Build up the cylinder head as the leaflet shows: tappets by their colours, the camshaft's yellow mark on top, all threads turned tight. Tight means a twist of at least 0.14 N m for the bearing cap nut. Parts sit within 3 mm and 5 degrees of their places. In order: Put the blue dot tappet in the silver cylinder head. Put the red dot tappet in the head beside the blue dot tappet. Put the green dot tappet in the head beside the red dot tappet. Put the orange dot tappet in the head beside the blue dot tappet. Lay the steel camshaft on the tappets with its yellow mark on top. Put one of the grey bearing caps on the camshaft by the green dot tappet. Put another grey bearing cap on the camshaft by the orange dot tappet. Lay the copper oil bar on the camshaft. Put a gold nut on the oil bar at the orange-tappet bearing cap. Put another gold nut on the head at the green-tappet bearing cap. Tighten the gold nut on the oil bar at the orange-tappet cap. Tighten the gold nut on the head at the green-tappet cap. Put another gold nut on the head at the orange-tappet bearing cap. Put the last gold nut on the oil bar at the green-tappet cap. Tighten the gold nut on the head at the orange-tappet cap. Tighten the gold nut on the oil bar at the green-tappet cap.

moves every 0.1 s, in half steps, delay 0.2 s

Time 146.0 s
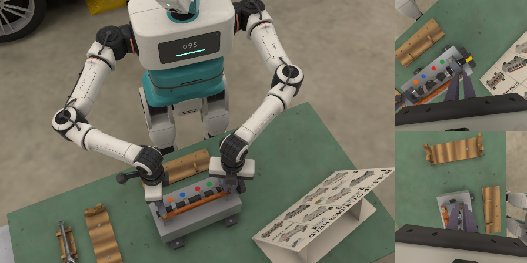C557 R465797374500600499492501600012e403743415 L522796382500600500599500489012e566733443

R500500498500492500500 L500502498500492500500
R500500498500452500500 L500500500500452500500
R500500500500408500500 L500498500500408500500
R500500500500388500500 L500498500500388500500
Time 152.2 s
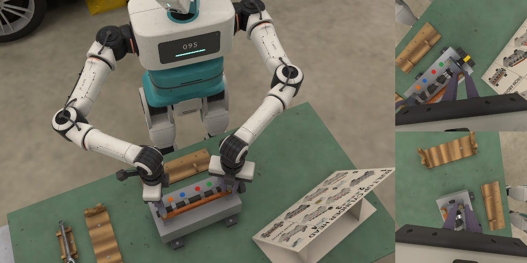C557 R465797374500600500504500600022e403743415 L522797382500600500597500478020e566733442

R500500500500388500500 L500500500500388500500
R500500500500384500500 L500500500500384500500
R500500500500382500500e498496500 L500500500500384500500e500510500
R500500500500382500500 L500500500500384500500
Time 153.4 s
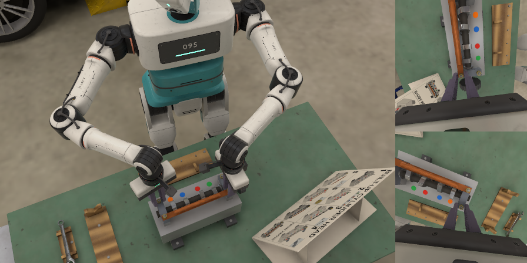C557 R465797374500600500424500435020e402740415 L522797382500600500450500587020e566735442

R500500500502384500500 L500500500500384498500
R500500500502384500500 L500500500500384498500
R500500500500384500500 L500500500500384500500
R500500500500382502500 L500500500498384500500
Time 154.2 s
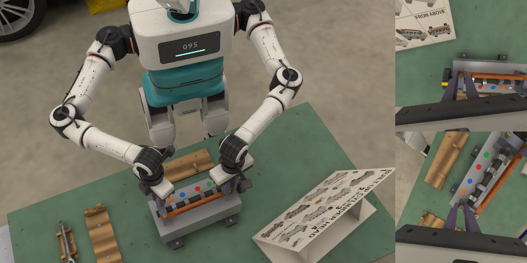C557 R465797374500600500578500437020e402739414 L522797382500600500423500436020e566736442

R500498500500384502500 L500500500500382500500
R500500500502392500480 L500500500500390500480
R500500500502432500500 L498500500500432500500
R500500500500476500500 L500500500
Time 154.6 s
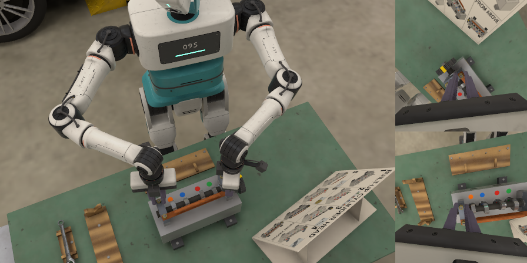C557 R465797374500600500598500519020e402738414 L522797382500600500500500400020e566738442

R500500500
L500500502500500500500
hold
hold
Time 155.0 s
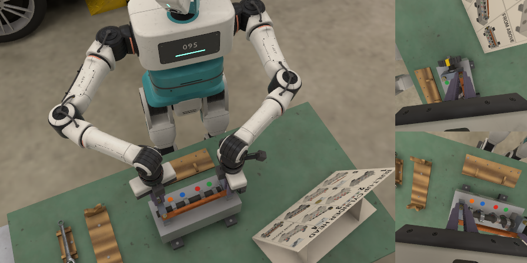C557 R465797374500600500588500547012e401738414 L522797382500600500529500404012e565739442

hold
hold
R500500500500548500500e500496500 L500500500500548500500
R500500500500596500500 L500500500500596500500
R500500500500614500500 L500500500500614500500
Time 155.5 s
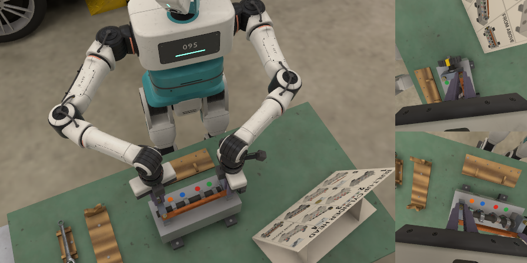C557 R465797374500600500590500543012e401738414 L522797382500600500525500403012e566739443

R500500500500616500500 L500500500500616500500
R500500500500616500500 L500500500500618500500
R500500500500616500500 L500500500500616500500
R500500500500616500500 L500500500500616500500
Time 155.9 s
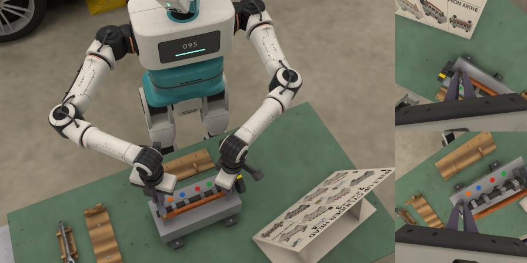C557 R465797374500600500592500461012e402738414 L522797382500600500444500417012e566737443

R500500500498616500500 L500500500500616500500
R500500500498616500500 L500500500500616500500
R498500500500616498500e498500500 L500500500500616500500
R498500502500616498500 L500500500500616500500
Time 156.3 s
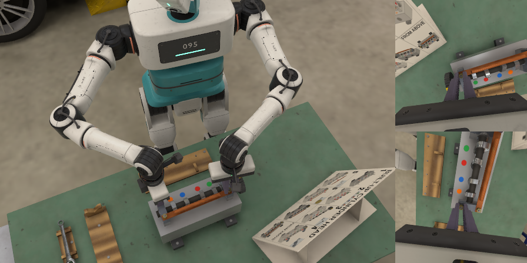C557 R465797374500600500529500404012e402739414 L522797382500600500401500490012e566736442

R498500502498618500500 L500500500500616500500
R498500502500618500500 L500500500500618500500
R498500502500616500500 L500500500500618500500
R498500502500616500500 L500500500500616500500
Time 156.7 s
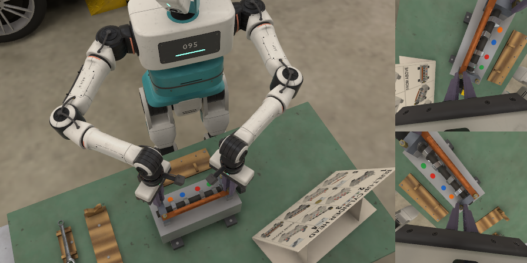C557 R465797374500600500445500416012e402739414 L522797382500600500428500569012e566735442

R500500502500616500500 L500500500500616500500
R500500502500616500500 L500500500500616500500
R500500502500616500500 L500500500500616500500
R500500502500616500500e500502500 L500500500500616500500
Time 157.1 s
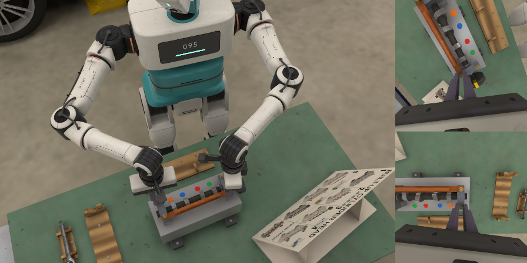C557 R465797374500600500401500488012e402741414 L522797382500600500507500600012e566734443

R500500502500616500500 L500500500500616500500
R500500502498616500500 L500500500500616500500
R500500502498616500500 L500500500500616500500
R500500502500616498500 L500500500500616500500
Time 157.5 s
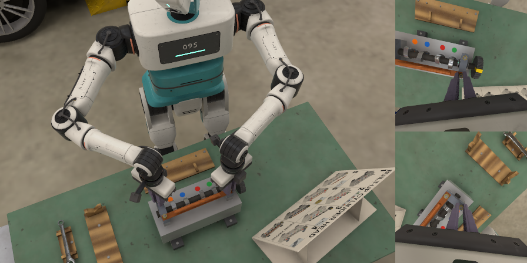C557 R465798374500600500427500568012e402742414 L522797382500600500581500559012e566734443

R500500502500608498510 L500500500500610498510
R500500502500568498508 L500500500500568498508
R500500502500524500500 L500500500500524500500
hold
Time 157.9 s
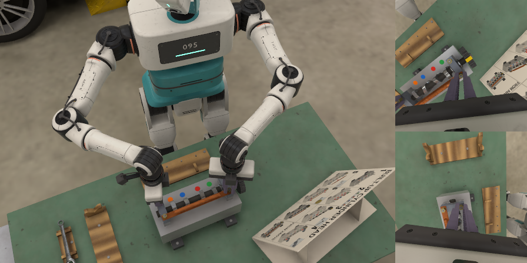C557 R465798374500600500498500600012e403743415 L522797382500600500598500482012e566733443

hold
hold
R500500498500492500500 L500500500500492500500
R500500500500452500500 L500500500500452500500
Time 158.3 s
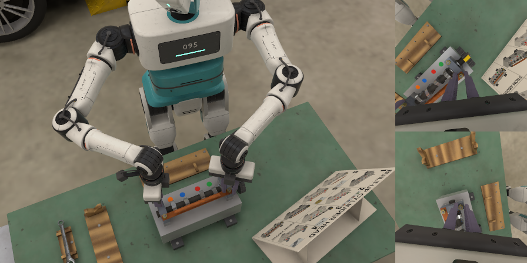C557 R465798375500600500503500600020e403743415 L522797382500600500598500478020e566733443

R500500500500408500500 L500500500500408500500
R500500500500388500500 L500500500500388500500
R500500500500384500500 L500500500500384500500
R500500500500384500500 L500500500500384500500
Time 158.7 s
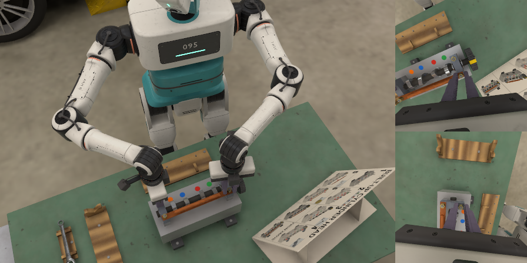C557 R465798374500600500468500595020e402743415 L522797382500600500599500513020e566733442

R500500500500384502500 L500500502500384500500
R500500500500384502500e500496500 L500500502500384500500e500510500
R502500500500384500500e500486498 L500500500500384500500
R502500500502384500500 L500502500500382500500
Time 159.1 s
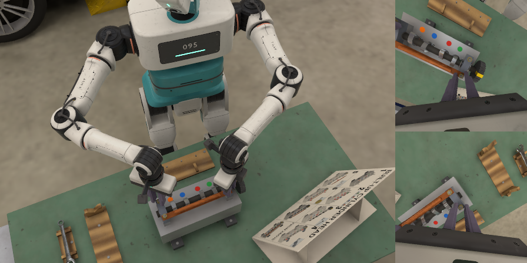C557 R464798374500600500404500526020e402742415 L522797382501600500545500589020e566734442

R500500500500382500500 L500500500500382500500
R500500500500382500500 L500500500498384500500
R498500500500384502500 L500500500498384500500
R500500500500384502500 L500500500500384500500
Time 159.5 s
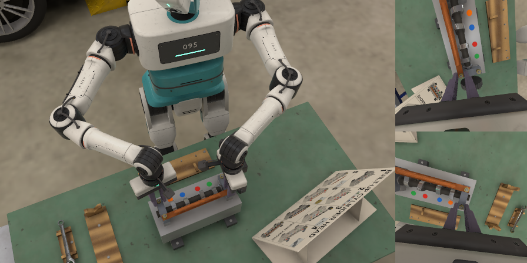C557 R465798374500600500418500443020e402740414 L522797382500600500460500592020e566735442

R500500500500384500500 L500500500500384500500
R500500500502384500500 L500500500500384500500
R500500500502384500500 L500500500500384500500
R500500500500384500500 L500500500500384500500
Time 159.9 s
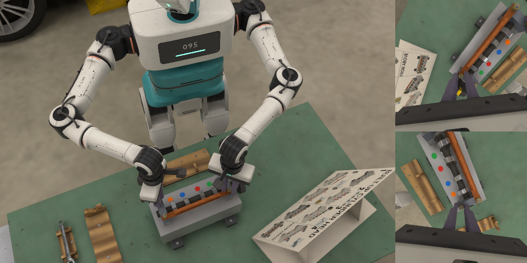C557 R465798374500600500491500400020e402739415 L522797382500600500404500528020e566736442

R500500500500384500500 L500500500500384500500
R500500500500384502500 L500500500500384500500
R500500500500384502500 L500500500500384500500
R500500500500384500500 L500500500500384500500
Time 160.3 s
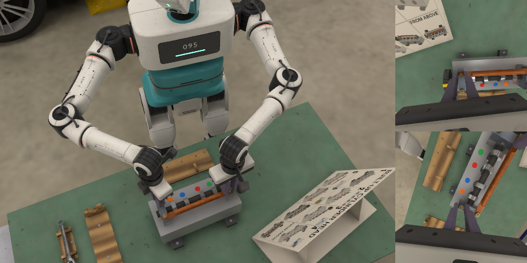C557 R465798374500600500570500429020e401738415 L522797382500600500417500445020e566737442

R500500500500384500500 L500500500500382500500
R500500500500384502500 L500500500500382498500
R500500500500390502480 L500500500500392498480
R500500500500432500500 L500500500500432500500
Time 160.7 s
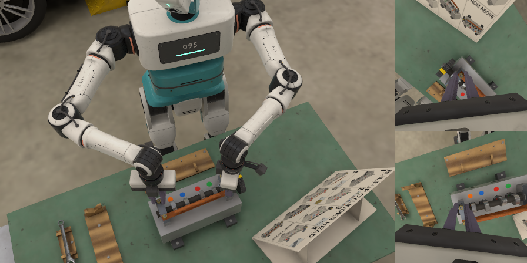C557 R465798374500600500600500508020e401738415 L522797382500600500489500401020e566737443

R500500500500476500500 L500500500
R500500500
hold
hold
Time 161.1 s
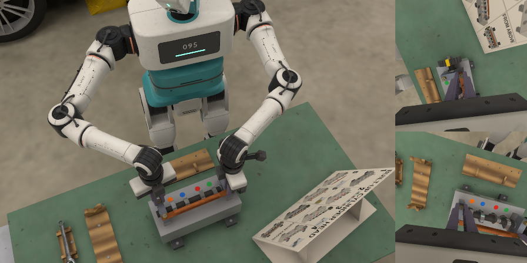C557 R465798374500600500588500548012e401737415 L522797382500600500530500405012e566738442

hold
hold
R500500500500548500500 L500500500500548500500
R500500500500596500500 L500500500500596500500
R500500500500614500500 L500500500500614500500
